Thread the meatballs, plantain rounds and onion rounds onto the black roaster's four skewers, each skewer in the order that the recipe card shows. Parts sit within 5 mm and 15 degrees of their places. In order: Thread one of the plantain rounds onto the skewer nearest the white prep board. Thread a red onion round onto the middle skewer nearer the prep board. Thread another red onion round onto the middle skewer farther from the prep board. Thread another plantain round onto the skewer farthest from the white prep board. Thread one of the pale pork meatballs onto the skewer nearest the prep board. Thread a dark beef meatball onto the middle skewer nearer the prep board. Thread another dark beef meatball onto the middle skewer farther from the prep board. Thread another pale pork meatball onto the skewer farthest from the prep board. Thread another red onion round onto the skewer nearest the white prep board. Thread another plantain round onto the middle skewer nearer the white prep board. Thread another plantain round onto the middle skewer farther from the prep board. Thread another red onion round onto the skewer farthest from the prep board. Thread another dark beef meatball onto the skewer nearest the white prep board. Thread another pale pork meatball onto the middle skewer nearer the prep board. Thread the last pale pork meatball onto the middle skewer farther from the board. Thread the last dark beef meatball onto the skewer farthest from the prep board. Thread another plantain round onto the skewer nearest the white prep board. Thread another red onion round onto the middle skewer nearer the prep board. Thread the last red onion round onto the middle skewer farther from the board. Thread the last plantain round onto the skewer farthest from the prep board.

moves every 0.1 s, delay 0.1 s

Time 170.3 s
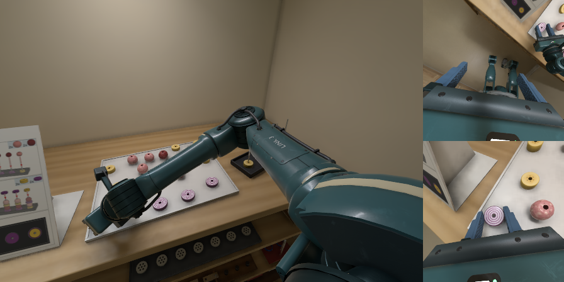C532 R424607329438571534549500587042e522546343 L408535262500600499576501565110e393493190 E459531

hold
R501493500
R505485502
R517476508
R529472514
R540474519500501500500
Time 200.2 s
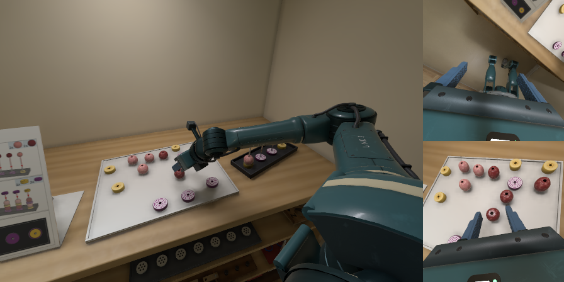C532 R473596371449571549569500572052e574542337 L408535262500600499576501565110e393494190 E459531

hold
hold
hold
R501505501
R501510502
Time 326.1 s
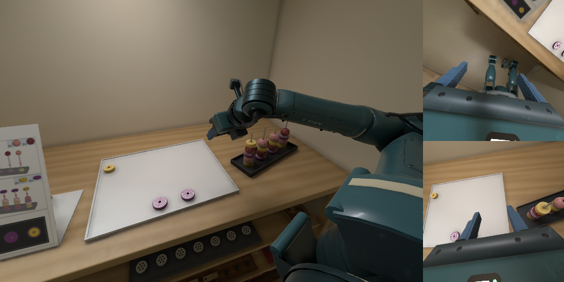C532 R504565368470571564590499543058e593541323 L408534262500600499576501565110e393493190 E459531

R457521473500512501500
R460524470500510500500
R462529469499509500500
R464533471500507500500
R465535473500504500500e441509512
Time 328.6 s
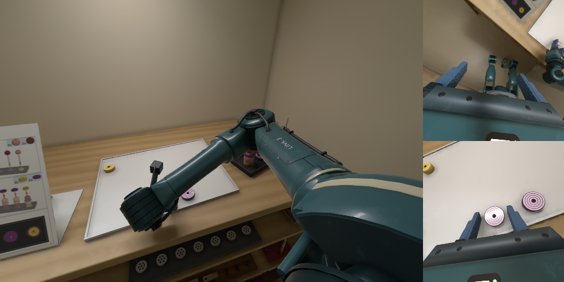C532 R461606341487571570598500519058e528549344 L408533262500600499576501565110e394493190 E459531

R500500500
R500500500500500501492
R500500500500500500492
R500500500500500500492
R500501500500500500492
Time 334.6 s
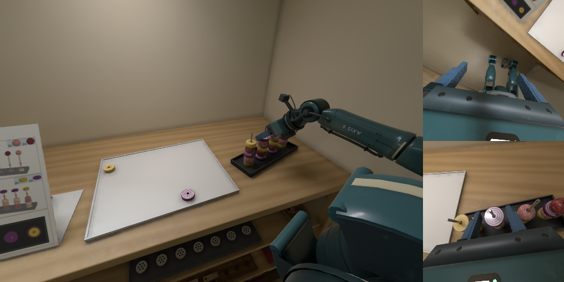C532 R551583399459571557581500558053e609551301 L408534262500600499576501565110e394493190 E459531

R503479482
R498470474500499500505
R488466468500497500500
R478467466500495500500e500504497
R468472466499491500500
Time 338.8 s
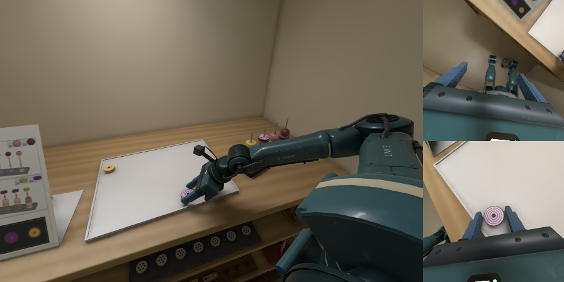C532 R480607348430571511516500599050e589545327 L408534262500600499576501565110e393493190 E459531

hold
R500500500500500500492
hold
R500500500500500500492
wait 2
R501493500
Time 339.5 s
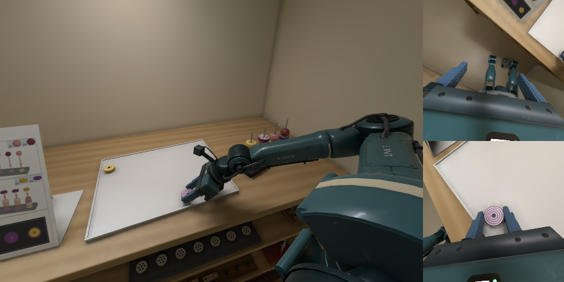C532 R480607348430571511516500599041e589545327 L408534262500600499576501565110e393493190 E459531

R504485502
R513476507
R523471512
R534471517500503501500
R541475520500507501500e528507467
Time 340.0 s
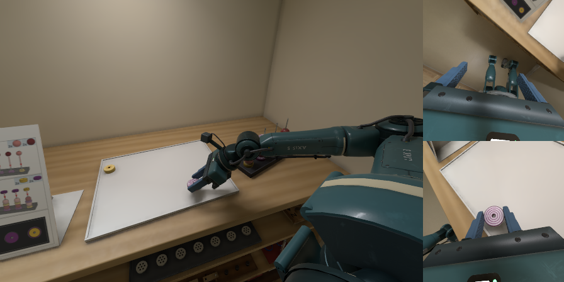C532 R487597351430571512516500599041e594545322 L408534262500600499576501565110e393493190 E459531

R545479522500511500500e526511465
R545480523500514500500e522512467
R545481524500516500500
R545483523500518499500
R543484523500518499500
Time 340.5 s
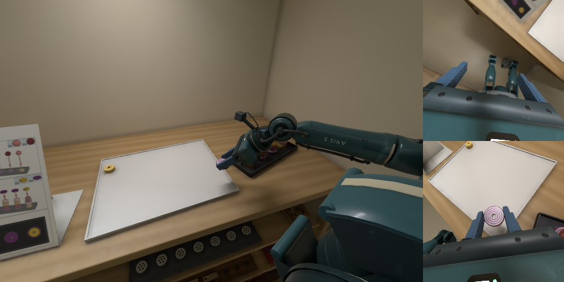C532 R511585362434570527538500592041e607549305 L408534262500600499576501565110e393493190 E459531

R542485522500518500500e509508478
R542485524500519500500
R542486524500519500500
R543487526500518500500
R545487529500518500500e503502492
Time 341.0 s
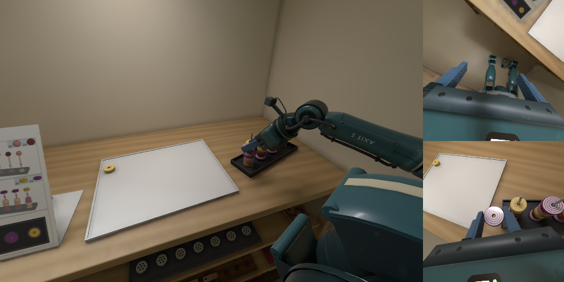C532 R533578374447571547567500575041e612552294 L408534262500600499576501565110e393493190 E459531

R545487531500517500500e501502497
R546487533500515499500e499502502
R544488533500511499500
R542489534500508499500
R540491533500505500500
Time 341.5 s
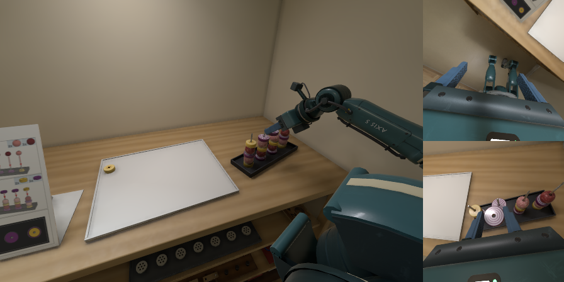C532 R557571390460571558583501556041e612552293 L408534262500600499576501565110e393493190 E459531

R536493530501502500500
R528496522e496499510
R518498514e497501507
R508499507e498502504
hold
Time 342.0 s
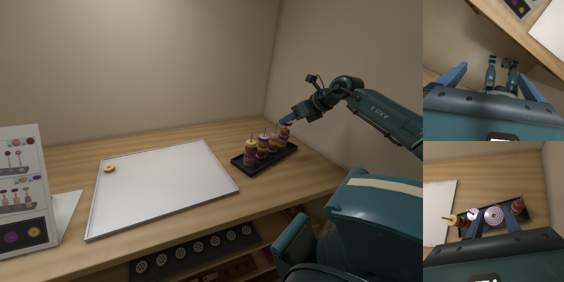C532 R571568401462571560585501553041e610550298 L408534262500600499576501565110e393493190 E459531

hold
hold
R496501506
R492501512
R489502517
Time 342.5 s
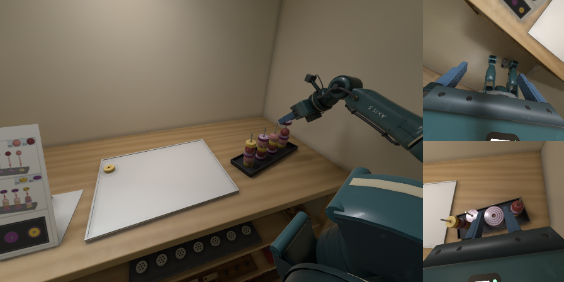C532 R570569403462571560585500553041e610550299 L408534262500600499576501565110e393493190 E459531

R489502517500501499500
R492503513
R495505507
R499508502
R500510500
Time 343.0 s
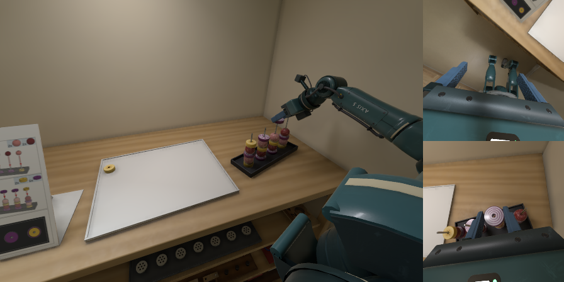C532 R566570409463571560585500553041e607548306 L408534262500600499576501565110e393493190 E459531

R500514499
R500517499
R500520500
R500521500
R500518500
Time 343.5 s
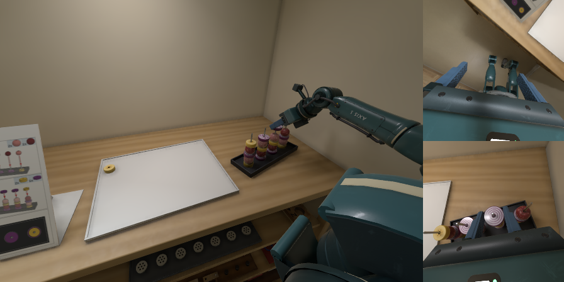C532 R566579409463571560585500553041e607548305 L408534262500600499576501565110e393493190 E459531

R500512500
R500507500
R500504500500500501512
hold
hold
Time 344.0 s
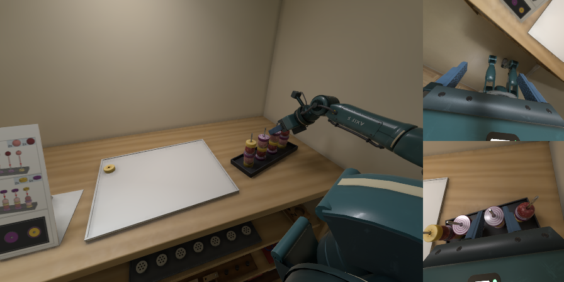C532 R566584409463571560585500553041e608548304 L408534262500600499576501565110e393493190 E459531

hold
hold
hold
hold
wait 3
R502495495e502504496
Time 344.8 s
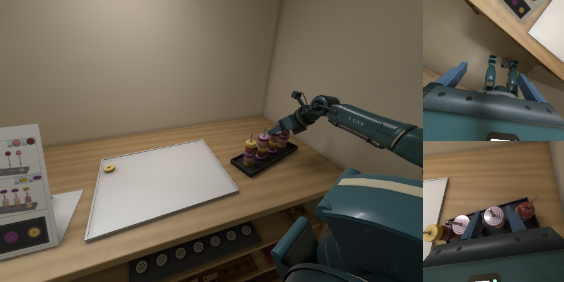C532 R566584409463571560585500553053e608548304 L408534262500600499576501565110e393493190 E459531

R502489488e505506490
R496482475e509506481
R488477465500499500494e510503478
R476478459e509504478
R466483460
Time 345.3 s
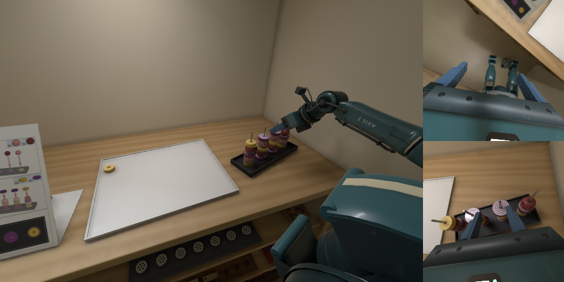C532 R564577400462571560585500553050e611550297 L408534262500600499576501565110e394493190 E459531

R457488463500498500500
R453491468499496500500
R449494473499495500500e497498510
R445496477499494500500e493497519
R444498482500494500500e489495526
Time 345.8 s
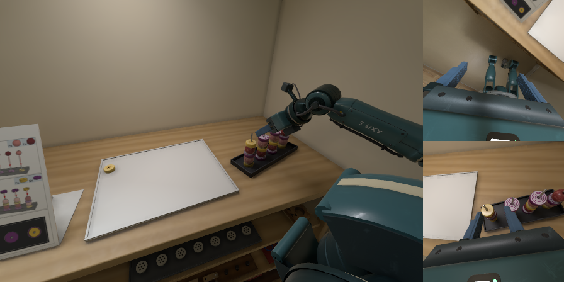C532 R543571383460571558583500556047e612549295 L408534262500600499576501565110e393493190 E459531

R444501487500493500500
R443504490500493501500
R443505493500493501500
R443507494500492500500
R442509496500492500500
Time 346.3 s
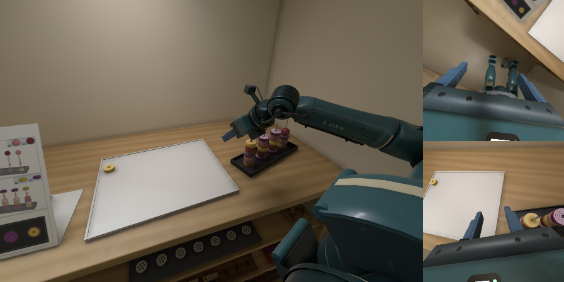C532 R514571376454571554576500565047e604545311 L408534262500600499576501565110e394493190 E459531

R443511498500492500500
R443512500500492500500
R444512500500492500500e458493532
R444512501500493500500e457493530
R444511502500493500500e454495527
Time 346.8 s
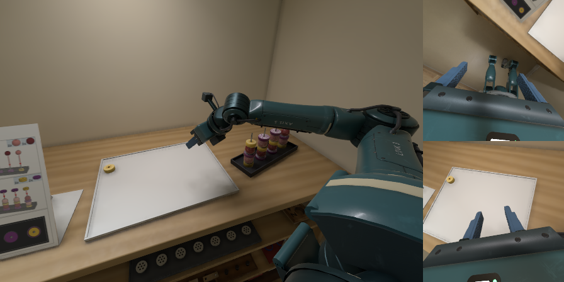C532 R484577376447571546565500576047e585542330 L408534262500600499576501565110e394493190 E459531

R445513502500493500500e454498523
R445513502501493501500
R444512502501494501500
R444511502500494500500
R444511503500495500500
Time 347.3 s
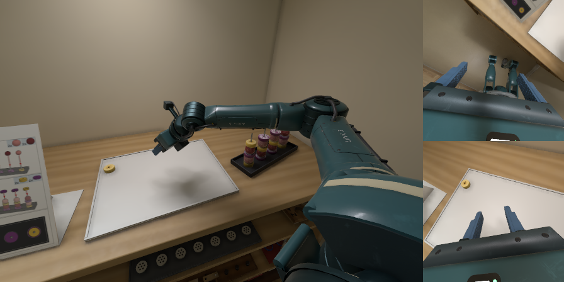C532 R454584377442571539556500583047e560541342 L408534262500600499576501565110e393493190 E459531

R444512503501495500500
R444512503501496501500
R445511503e446504498
R445511504501499500500
R448511504501499500500
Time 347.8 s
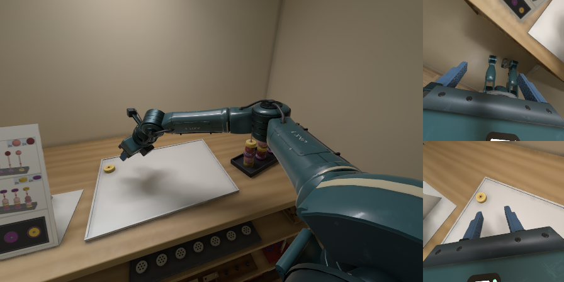C532 R425590378439571534549501587047e532544344 L408534262500600499576501565110e393493190 E459531

R452511504
R463508504
R477505504
R490502504
R497500502
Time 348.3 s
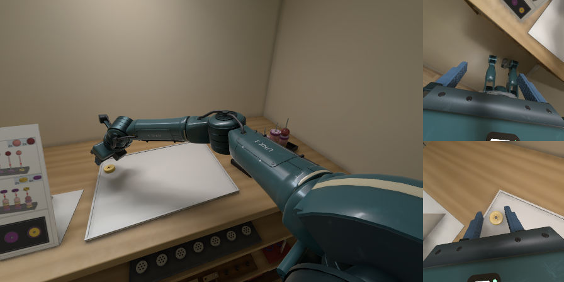C532 R403596379439571534548500587047e508548338 L408534262500600499576501565110e394493190 E459531

hold
hold
R501504500
R502510500
R502519500
R501524500
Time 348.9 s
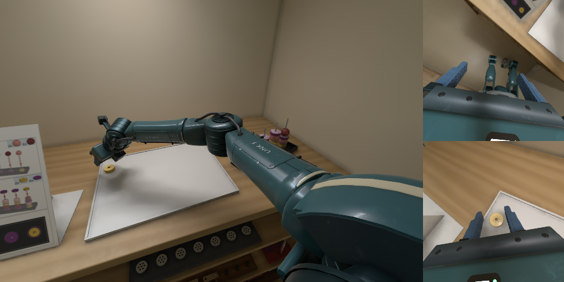C532 R403598379438571534549500587047e508549338 L408534262500600499576501565110e393493190 E459531

R500522500
R500515500
R500507500
R501504500
hold
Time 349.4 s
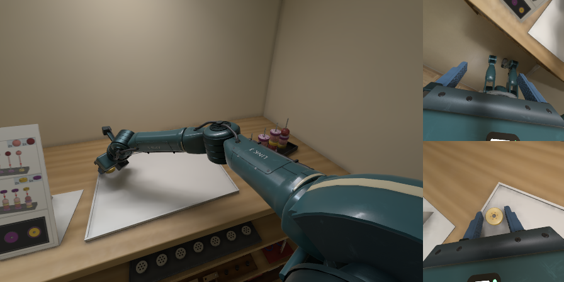C532 R403607379438571534549500587047e507553337 L408534262500600499576501565110e393493190 E459531

hold
hold
R500499500500500500492
hold
R500500500
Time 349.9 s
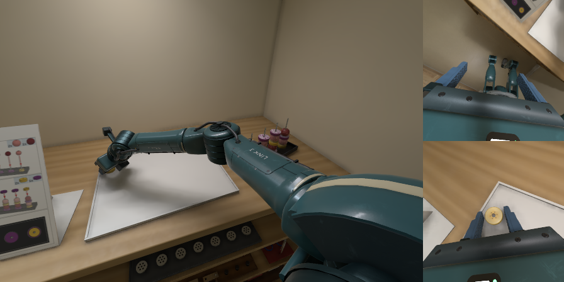C532 R403607379438571534549500587040e507554337 L408534262500600499576501565110e393493190 E459531

R500501500500500500492
hold
hold
hold
R500500500500500500492
hold
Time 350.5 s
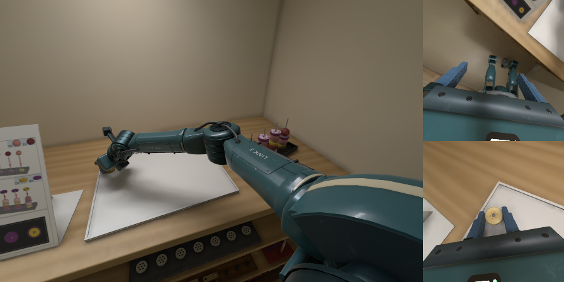C532 R403607379438571534549500587036e507554337 L408534262500600499576501565110e393493190 E459531

hold
R502494500
R506486501
R518477504
R532473506
R544475508
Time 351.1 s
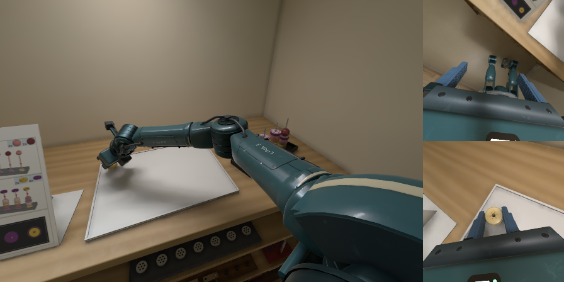C532 R408600380438571535549500587036e511551339 L408534262500600499576501565110e394493190 E459531

R550479508500501500500e552485513
R553483508499502500500e552486510
R554485509499503500500
R555487509499504499500
R554487509500505500500
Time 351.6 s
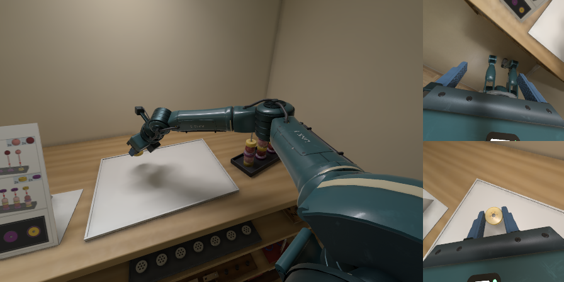C532 R434590384439570537552500586036e537543345 L408533262500600499576501565110e394493190 E459531

R555486510500506500500
R554487510499506500500
R554487510499507500500
R555488510500507500500e544495486
R555489510500507500500
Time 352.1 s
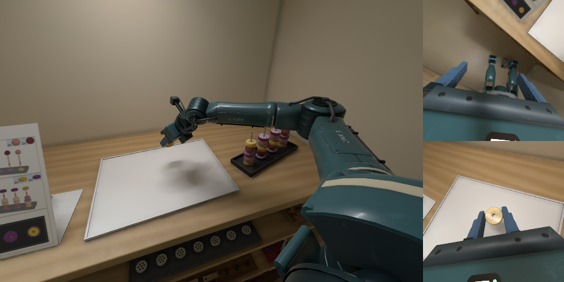C532 R463583389444570543561500579036e562541341 L408533262500600499576501565110e394493190 E459531

R555489510500508499500
R555489510499508499500
R554489510500508500500
R554489510500508500500
R555489510500508500500
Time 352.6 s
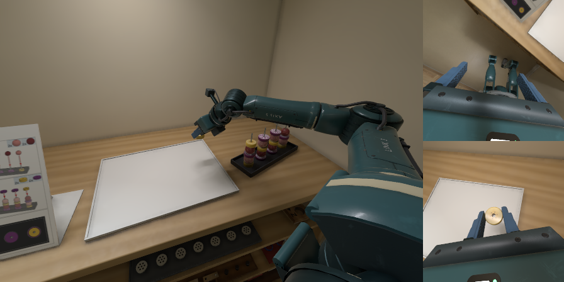C532 R491577394450570551571500570036e583541332 L408534262500600499576501565110e393493190 E459531

R555489510500508500500
R555489510500508500500
R555489510500508500500
R556488511500508500500
R556489511500507500500
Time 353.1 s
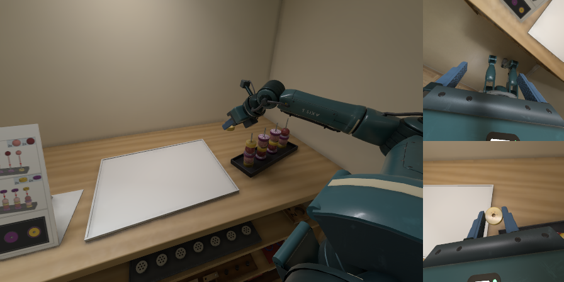C532 R520571399458570557581500559036e597543319 L408534262500600499576501565110e394493190 E459531

R554490511500506500500e515506480
R556492511500506499500e512507481
R555493510500506499500e510508484
R556495510500505500500
R556499510500504500500
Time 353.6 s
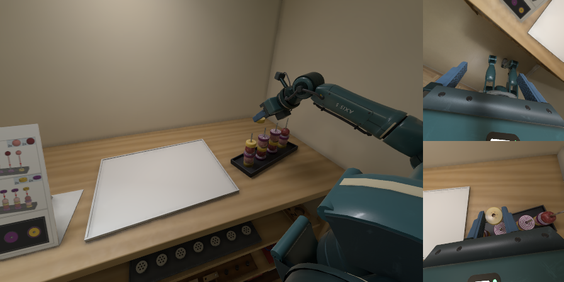C532 R549567404464571561586500550036e605546308 L408534262500600499576501565110e394493190 E459531

R556501511500503500500
R555502511
R552503512500501499500
R547504513500501499500
R535503512
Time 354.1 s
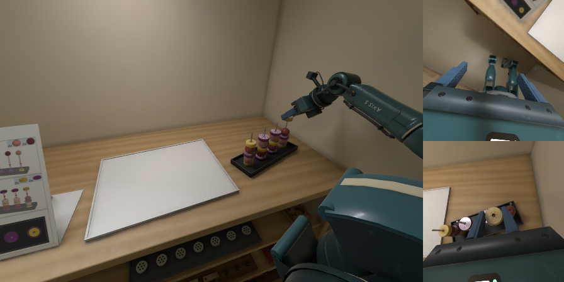C532 R577567409466571562588500548036e608547303 L408534262500600499576501565110e393493190 E459531

R521502509e497501505
R510500505e497503505
hold
hold
hold
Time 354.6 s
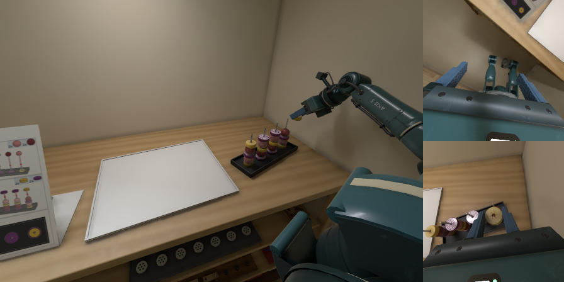C532 R585568412467571562588500547036e607548305 L408534262500600499576501565110e393493190 E459531

R497501506
R493501512
R490502517
R489502519
R492503514
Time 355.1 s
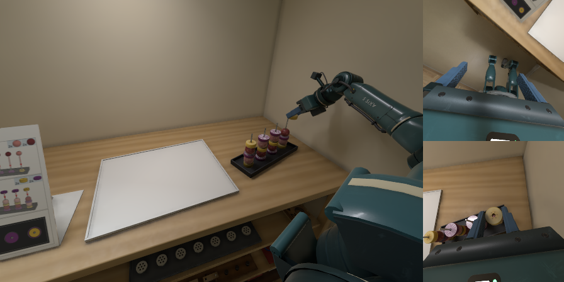C532 R583569417466571562588500547036e605547309 L408534262500600499576501565110e393493190 E459531

R496504507
R500507502
R500510500
R500514499
R500517500
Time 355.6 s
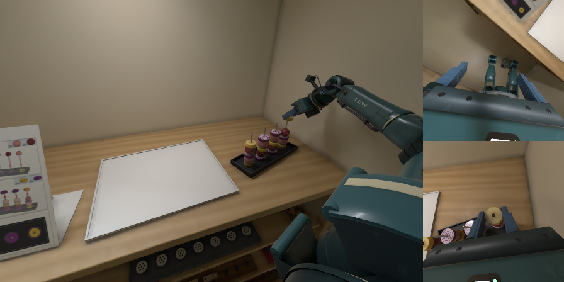C532 R581573420467571562588500547036e603546312 L408534262500600499576501565110e393493190 E459531

R500521500
R501522499
R500517499
R500511500
R500507500
